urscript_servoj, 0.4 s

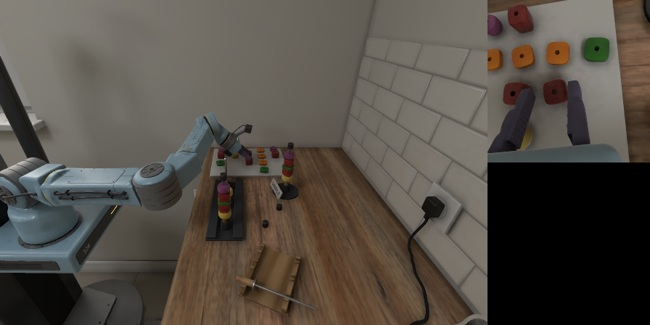R joints 16 84 96 96 80 -98 104, 686 261 56, 73 10 -67, 14 -99 0, 40. Torso joints 496. Camera 669 -560 503, 0 87 -50, 100 0 1
servoj([0.2728, 1.4727, 1.6732, 1.6842, 1.3979, -1.7038, 1.8215])
rq_move(113)
set_torso([0.496])

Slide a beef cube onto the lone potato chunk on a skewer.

servoj([0.2549, 1.5215, 1.6526, 1.6638, 1.3363, -1.6906, 1.8255])
